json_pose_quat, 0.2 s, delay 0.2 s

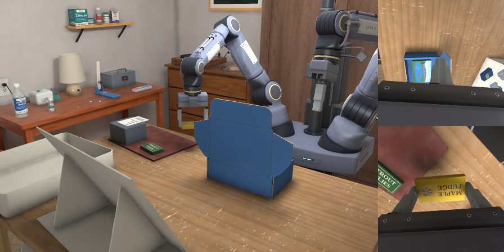R 464 -302 118, 0 -1 -100, -69 73 0, 88. L 537 202 291, 26 2 -97, 96 5 26, 0. Base. Camera 1479 532 570, -72 -61 -33, -64 77 -1
{"right": {"position": [0.464, -0.302, 0.118], "rotation": [0.002, 0.371, -0.929, 0.002], "gripper": 0.088}, "left": {"position": [0.537, 0.202, 0.291], "rotation": [0.089, 0.682, 0.719, 0.096], "gripper": 0.000}, "base": [0.000, 0.000, 0.000]}

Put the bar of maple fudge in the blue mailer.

{"right": {"position": [0.485, -0.207, 0.119], "rotation": [0.000, 0.501, -0.865, 0.000], "gripper": 0.086}}
